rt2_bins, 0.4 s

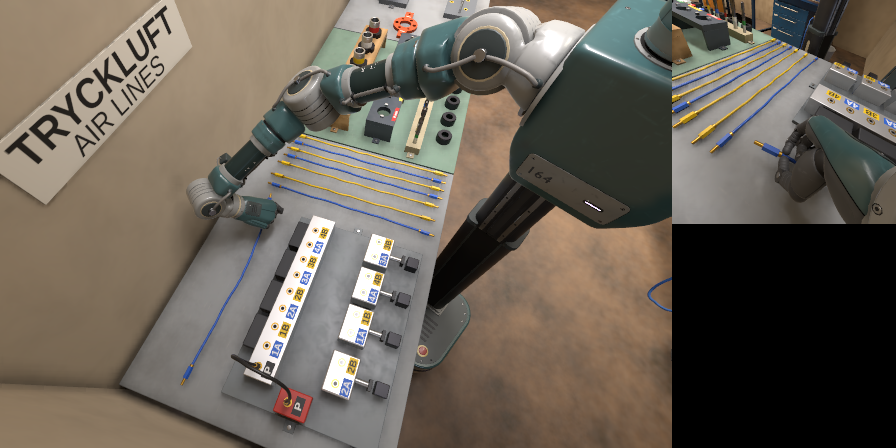R 292 -509 32, -26 -30 -92, -59 80 -10, 0, tips 17 39 106, 19 57 107, 6 45 64, -10 41 57, -22 41 52. Base. Camera 515 -53 821, -36 -31 -88, -68 74 2

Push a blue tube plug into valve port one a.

0 127 130 140 126 128 119 255 130 137 122 130 119 123 128 128 129 128 129 128 128 128 128 128 128 128
